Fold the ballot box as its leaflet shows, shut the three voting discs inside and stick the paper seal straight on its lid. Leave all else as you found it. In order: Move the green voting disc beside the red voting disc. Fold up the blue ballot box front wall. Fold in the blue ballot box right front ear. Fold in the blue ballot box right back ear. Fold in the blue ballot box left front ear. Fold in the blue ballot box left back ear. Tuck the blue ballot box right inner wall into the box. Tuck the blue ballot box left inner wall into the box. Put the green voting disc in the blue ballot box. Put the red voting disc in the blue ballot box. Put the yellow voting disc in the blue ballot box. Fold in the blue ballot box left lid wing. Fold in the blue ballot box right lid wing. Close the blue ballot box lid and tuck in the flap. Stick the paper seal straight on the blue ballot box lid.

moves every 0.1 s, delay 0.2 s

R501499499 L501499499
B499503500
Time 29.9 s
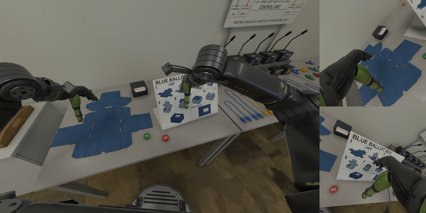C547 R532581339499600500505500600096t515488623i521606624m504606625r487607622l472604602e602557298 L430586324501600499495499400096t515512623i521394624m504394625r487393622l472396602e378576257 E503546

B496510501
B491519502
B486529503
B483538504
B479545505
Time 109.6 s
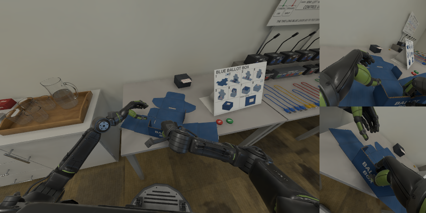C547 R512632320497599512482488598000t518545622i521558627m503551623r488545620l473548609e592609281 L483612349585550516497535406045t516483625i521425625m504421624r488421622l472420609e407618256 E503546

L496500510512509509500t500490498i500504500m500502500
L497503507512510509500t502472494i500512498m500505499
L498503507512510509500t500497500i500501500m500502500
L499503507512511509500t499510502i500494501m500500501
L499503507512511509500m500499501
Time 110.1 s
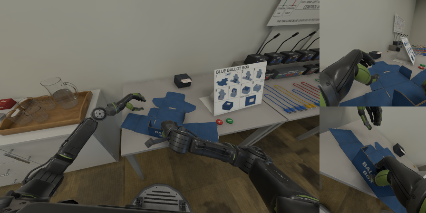C547 R512632320497599512482488598000t518545622i521558627m503551623r489546621l473548609e592609281 L480611356580558517479553418028t516471623i521431625m504425625r488425622l472423609e406615262 E503546

Rt500533480r499500500 L499503507512510508500i500496500
L499503507512510508500
L498503506512510509500
Rt500532481r501497498 L498503506511511509500
L498503507511511509500
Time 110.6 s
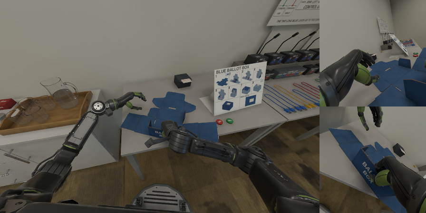C547 R512632320497599512482488598000t518545622i521558627m503551623r488546621l473548609e592609281 L479613360573566516456564437040t515481625i521426625m504426625r488425622l472423609e410614269 E503546

R502506498 L499503507512510509500
R502497499496500499500 L499503506512510509500
R503486501494501499500t499532480r500499499 L499503505511511509500
R502475504494502500500 L498502505511511509500
R502471505494503500500 L498502505512510509500
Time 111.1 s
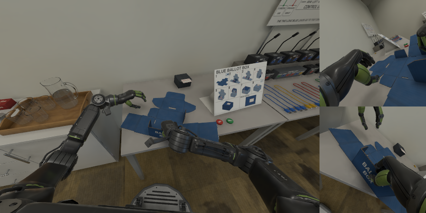C547 R513631319498600508483491598000t518544623i521557627m503551623r488545620l473548609e591608283 L477616364564575518433566465040t515481625i521426625m504426625r488425622l472423609e414610279 E503546

R502472505493503500500 L498503505512510509500
R502472506493503500500e490484517 L498503505512511509500
R503473508493503500500e493478520 L498503506512511509500
R503475508493503500500e496476519 L499502505511509508500
R502484505496502500500t500535479i497470484m502492495e498484512 L500501502506506505500
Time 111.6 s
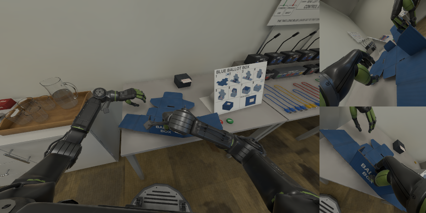C547 R513617322498600496488503599000t517543623i521556627m503551624r488547620l473548609e585600291 L475619367555580524419558494040t515481625i521426625m504426625r488425622l472423609e416605286 E503546

R501493501499501500500 L500499500
hold
hold
hold
hold
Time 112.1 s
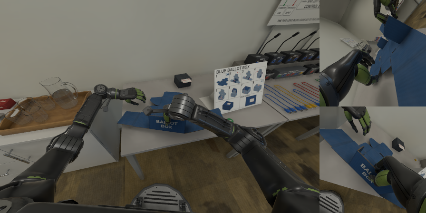C547 R514611324498600491491508599000t517543623i522555627m504551624r488548621l473548609e585596294 L475619368552581526415553504040t515481625i521426625m504426625r488425622l472423609e417604288 E503546

R501499498 L501498498
hold
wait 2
L509516503499501497500
L517532508498501494500
L522540510497502492500
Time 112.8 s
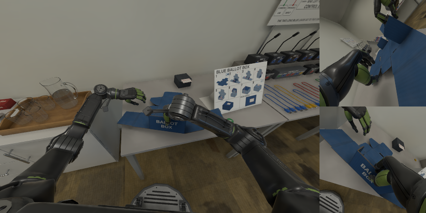C547 R514611324498600491491508599000t517543623i522555627m504552624r488548621l473548609e585596294 L476622369554580525416555504040t515481625i521426625m504426625r488425622l472423609e419604289 E503546

Rt499535479 L521535510497502493500
L522522504498501496500
L522506498
L521500494
L520499494
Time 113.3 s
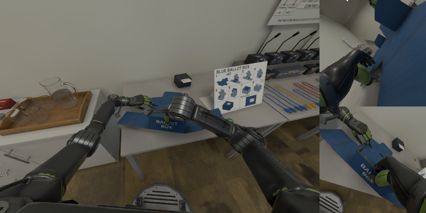C547 R514611324498600491491509599000t516543623i522555627m504552624r488548621l473548609e585596294 L487636372562575520422563504040t515481625i521426625m504426625r488425622l472423609e432606294 E503546

L513499497
L505498499
hold
hold
Lt501493500i500505500m500505500r500505500l500505500
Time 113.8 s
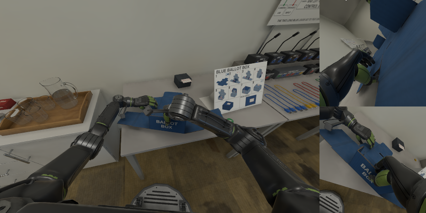C547 R514611324498600491491508599000t516543623i522555627m504552624r488548621l473548609e585596294 L493636371562576521422563504041t514481625i521426625m504426625r488425622l472423609e434607293 E503546

hold
Lt500498500i500505500m500505500r500505500l500505500
Li500505500m500505500r500505500l500505500
Li500505500m500505500r500505500l501505500
Li500505500m500506500r500505500l501505500
Li500499500m500506500r500505500l500505500
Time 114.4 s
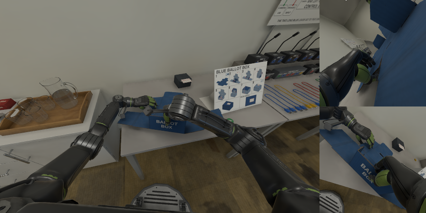C547 R514611324498600491491508599000t516543623i522555627m504552624r488548621l473548609e585596294 L493636371562576521422563504031t515478625i521432625m504433626r488432622l472431609e434607293 E503546

Lm500506500r500505500l500505500
Lm500506500r500505500l500505500
Rt498534480 Lm500506500r500505500l500505500
Lt500496499i500501499m500501499r500503500l500503500
Lt501491498i500504499m500501498
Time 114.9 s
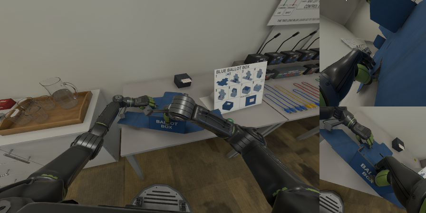C547 R514611324498600491491508599000t516543623i522555627m504552624r488548621l473548609e585596294 L493636371562576521422563504027t515479625i521432626m504441626r488440622l472439609e434607293 E503546

Lt501487497i500506499m500502498
Lt501490498
Lt500497500i500501500
Lt500499500i500501500m501503499
Lt500497500i500502500m501504499
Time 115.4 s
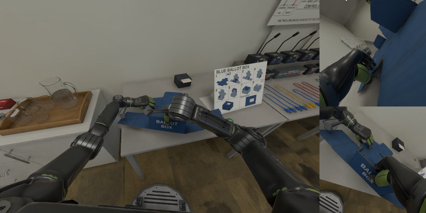C547 R514611324498600491491508599000t516543623i522555627m504551624r488548621l473548609e585596294 L493636371562576521422563504015t515469623i521436625m504442625r488442622l472441609e434607293 E503546

Lm500503499
Lt500497500m500503499r500502500l500502500
Lt500496500m500504499
R500503498501500500500 L499500498t501495499i500503499
R499512495505500500500 L496502496
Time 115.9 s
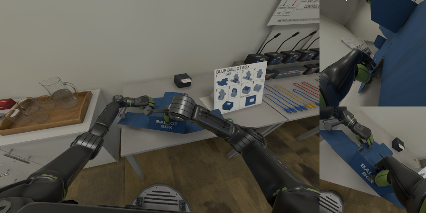C547 R514611324498600491491509599000t516543623i522555627m504551624r488548621l473548609e585596294 L493636371562575521422563504015t515470624i521437625m504443625r488443622l472442609e434607293 E503546

R498520492507499500500 L493503495m500504499r500502500l500502500
R499522491507499500500 L492503494t500498500i500501500
R500522492507500500500 L492503494
R500523493507500500500 L492503495t500498500r500501500
R500523494506500500500 L492503495t501497500r500501500
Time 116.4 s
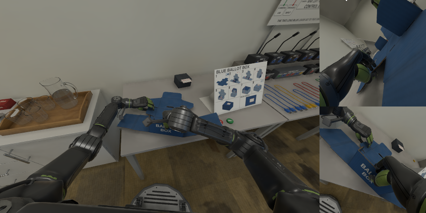C547 R513620321498600501490499600000t516543623i522555627m504552624r488548621l473548609e588602289 L490638369562576521422563504011t515468623i521440624m504446625r488446622l472444609e432609291 E503546

R500523494506500499500e506508489 L492503494i500501500l500501500
R500519495505500499500e505505492 L494502495t501497499r500501500
R500509497 L497500497t500497499m500503499r500501500
L499499499t500497499i500501500l500501500
hold
